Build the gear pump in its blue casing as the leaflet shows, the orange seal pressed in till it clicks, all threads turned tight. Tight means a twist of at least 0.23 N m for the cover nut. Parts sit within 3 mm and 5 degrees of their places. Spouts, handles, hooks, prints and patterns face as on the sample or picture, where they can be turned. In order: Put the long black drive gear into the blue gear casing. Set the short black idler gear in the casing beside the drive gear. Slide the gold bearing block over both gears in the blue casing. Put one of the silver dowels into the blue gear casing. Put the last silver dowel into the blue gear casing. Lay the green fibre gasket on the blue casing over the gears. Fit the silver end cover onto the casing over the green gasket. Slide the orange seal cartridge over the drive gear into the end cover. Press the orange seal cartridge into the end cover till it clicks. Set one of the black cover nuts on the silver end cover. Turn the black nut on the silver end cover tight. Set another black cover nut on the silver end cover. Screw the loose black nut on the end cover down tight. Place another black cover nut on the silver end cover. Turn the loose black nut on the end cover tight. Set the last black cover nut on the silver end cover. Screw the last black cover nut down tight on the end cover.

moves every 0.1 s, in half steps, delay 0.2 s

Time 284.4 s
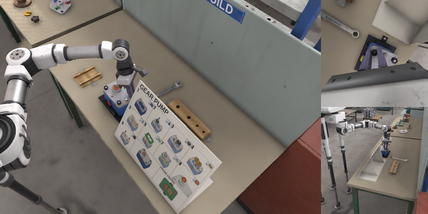C556 R474727422514598483478487403017e377676416

R500500502525612483500
R500500502527612485500
R502500502527612487500
R502500502524612489500
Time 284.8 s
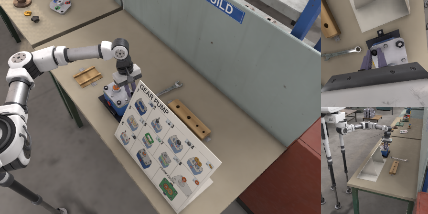C556 R474727422514597481411504455017e378679416

R502500502522612491500
R502500502520614491500
R502500502518614493500
R502502502516606497500
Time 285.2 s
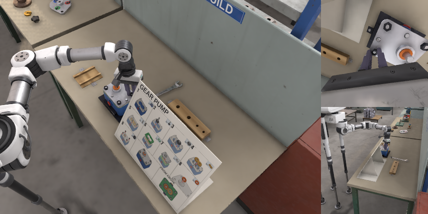C556 R474727422507599489406511533017e381678417

R502502502510570498500
hold
hold
R502502502500500498500
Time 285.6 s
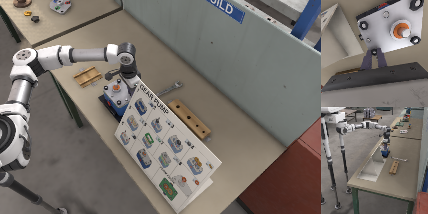C556 R474727423503600495449506586017e383676417

hold
hold
R502502502500498498510
hold
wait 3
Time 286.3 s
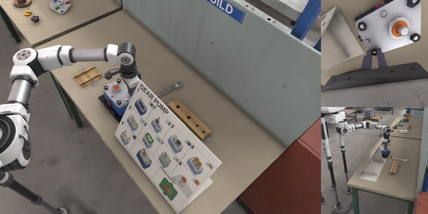C556 R474727423503600495452506587016e383676417

hold
R498500498498492500500
R500500498494456500500
R500500500488414500500e488516498
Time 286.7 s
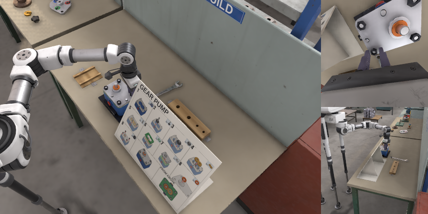C556 R474727423504600495451506587027e383676417

R500498500484392501500
R500500500480388503500
R500502500478386505500
R500500500478386507500
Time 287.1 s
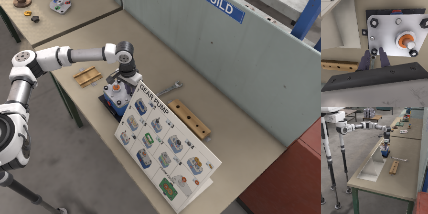C556 R474727423507599492422510561027e381678417

R500498500476388511500
R502498500475390513500
R500500500475388515500
R500500500477388517500
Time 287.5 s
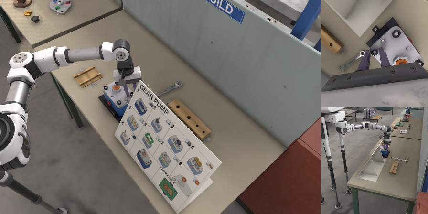C556 R474727423513598484403509475027e378680416

R500498500483388521500
R500498500489390526500
R500500498491390528500
R500502500493388528500
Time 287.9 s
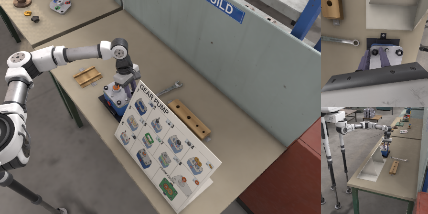C556 R474727423516597481450491414027e377678416

R500502500495388526500
R500502500499388524500
R500500500499386520500
R500500500501386518500
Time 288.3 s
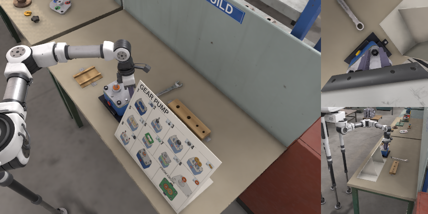C556 R474727423511599487527484405027e379671417

R498500500503386516500
R498500500503386516500
R500500500505386514500e516474497
R500500500506386510500
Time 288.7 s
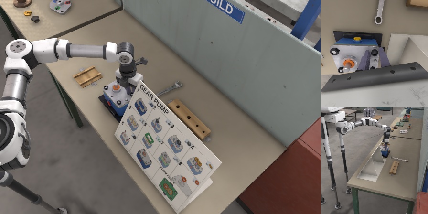C556 R474727423505600494588493453027e382664416

R500500500504384506500
R500498500502384504500
R500502500500386502500
R500502500500394500500
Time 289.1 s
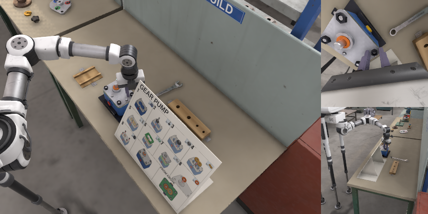C556 R474727423501600500595499531027e384659416

R500500500500430500500
R500498500498470500500
hold
R500500500500500500500
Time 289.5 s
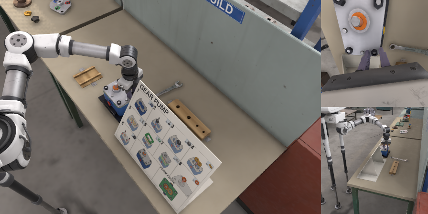C556 R474727423500600500553500585027e385655415

hold
R500500500
R500500500500500500486
hold
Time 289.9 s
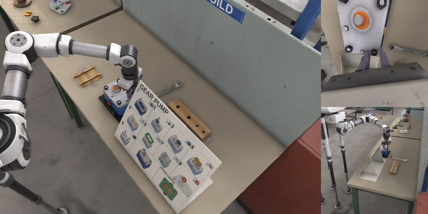C556 R474727423500600500551500586027e385655415

hold
hold
hold
hold
R500500502500508500500
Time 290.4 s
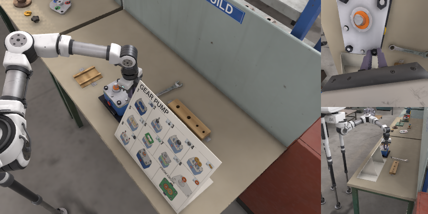C556 R474727423500600500551500586017e385655415

R500500502500546500496e498516504
R500500502500586500500
R500500502500608498500
R500500502500614498500
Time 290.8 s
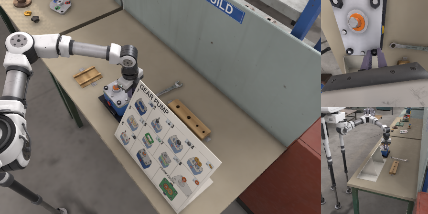C556 R474727423500600500561500580016e385656415

R500500502498616494500
R502500502496616490500
R502500502494614488500
R502500502495614484505
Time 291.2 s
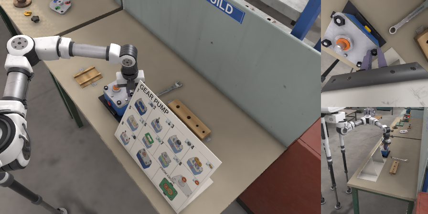C556 R474727423501600498600499504016e384660416

R502500502497614482500
R502500502497614478500
R502500502499614478500
R502498502499612476500
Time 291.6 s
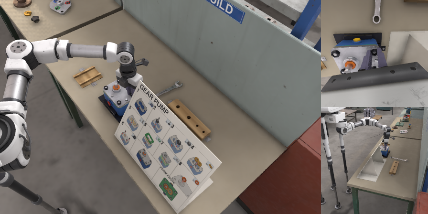C556 R474727423506600492572490431017e382665416

R502498502501612474500
R502496502503612472500e484544499
R502498502505612470500
R502498502507612470500
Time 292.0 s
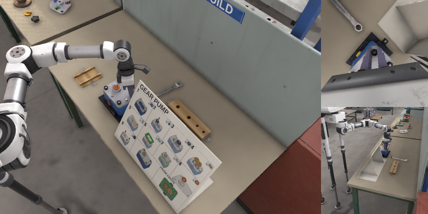C556 R474727422512598485499485401017e379672416

R502498502513612475500
R502500502519610479500
R500500502523610483500
R500500502525612485500
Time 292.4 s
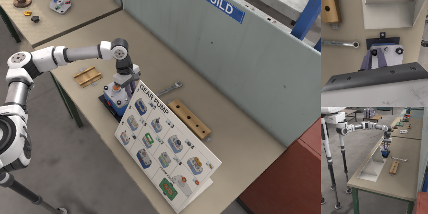C556 R474727422515597480427498431017e377679416

R502500502527614487500
R502500502525612487500
R502502502522612489500
R502502502520614491500
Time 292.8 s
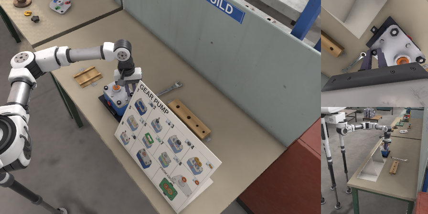C556 R474727422509599486401510504017e380679417

R502502502518614495500
R502502502516606497500
R502502502510570498500
hold
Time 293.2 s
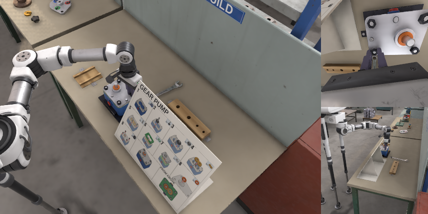C556 R474727423504600493434508575017e382678417

hold
R500502502500500498500
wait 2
R502502502500498500510
hold
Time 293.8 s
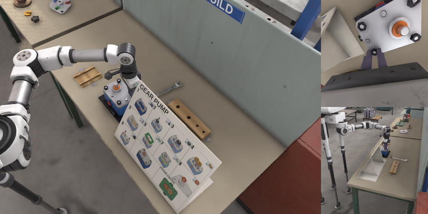C556 R474727423504600495452506588016e383677417

hold
hold
hold
hold
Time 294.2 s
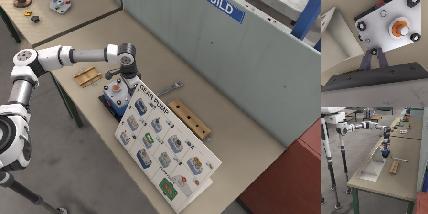C556 R474727423503600495452506587026e383677417

R498500498498492498500
R500500498494456500500
R500500500488414500500
R500500500484392501500
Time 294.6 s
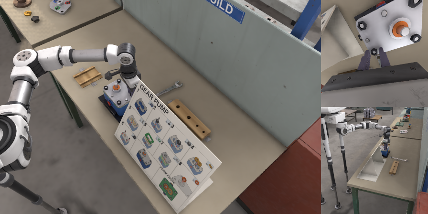C556 R474727423504600495450506586026e383677417

R500498500480386503500
R500498500478386505500e488512498
R500498500478386507500
R500500500476388509500
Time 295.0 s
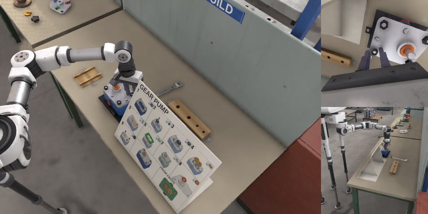C556 R474727423509599488404512525026e380678417

R500502498475390513500
R502500500475390515500
R502498500477390517500
R500498500483388521500
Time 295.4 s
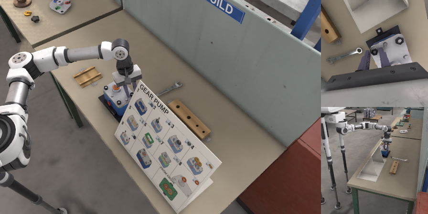C556 R474727423515597481414503448026e378680416

R498500500487388525500
R500500500491388528500e510474502
R500500500493388528500
R500502500497388526500
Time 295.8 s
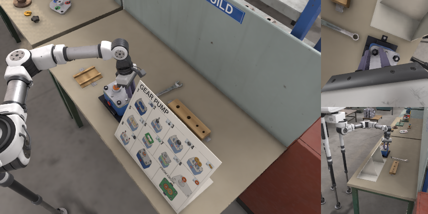C556 R474727423515597483477486404026e377676416

R498504500499388524500
R500502500499388520500
R500502500499386518500
R500500500501386518500e512470498
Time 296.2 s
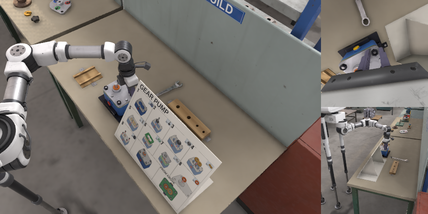C556 R474727423508599490554487417026e379670417

R500500500503386516500
R500500500505386514500
R498500500508384510500e514476499
R500500500504384506500
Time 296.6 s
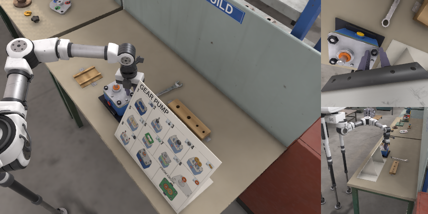C556 R474727423503600496598496481026e383663416

R500500500502386504500
R500502502500386502500
R500500500500392502500
R500500500500430500500
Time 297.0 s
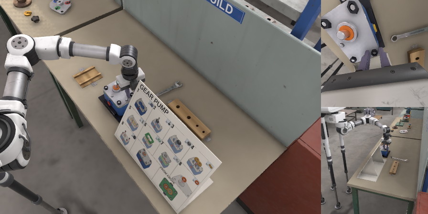C556 R474727423500600500581500558026e385659416

R500498500500472500500
R500500500
hold
R500500500500500500486
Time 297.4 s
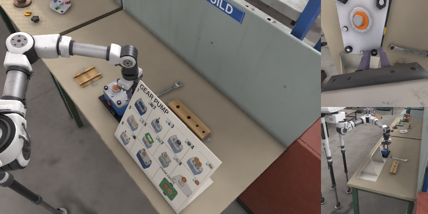C556 R474727423500600500551500586026e385656415

hold
hold
hold
hold
hold
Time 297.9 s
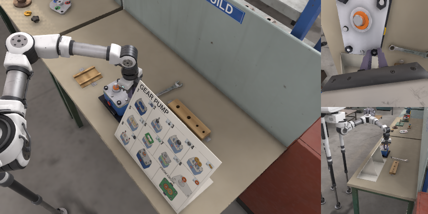C556 R474727423500600500551500586017e385656415

R500500500500508500500
R500500500500546500496
R500500500500586498500
R500500500500608498500
